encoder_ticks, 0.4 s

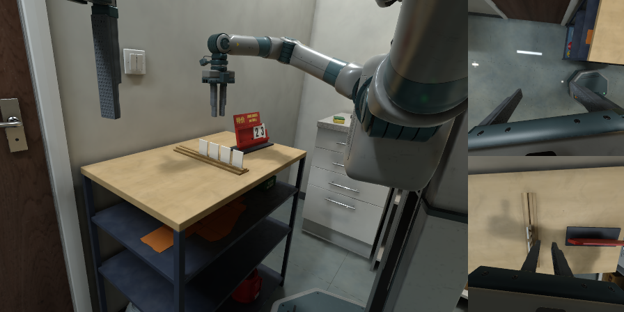R joints 111 33 -103 95 -71 88 -96, 617 -173 180, -4 1 -100, -43 -90 1, 29. L joints -3 115 14 96 117 -97 12, 446 586 304, 0 0 -100, 0 -100 0, 128. Torso joints 645. Base. Camera 173 766 369, 34 -88 -33, -92 -38 7
3307,2428,878,3128,1239,3051,960,29,2018,3360,2206,3144,3374,944,2181,128,645,0,0,2048

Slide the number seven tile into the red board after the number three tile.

3231,2332,873,3044,1171,2998,861,29,2021,3360,2205,3146,3375,943,2183,128,645,0,0,2048
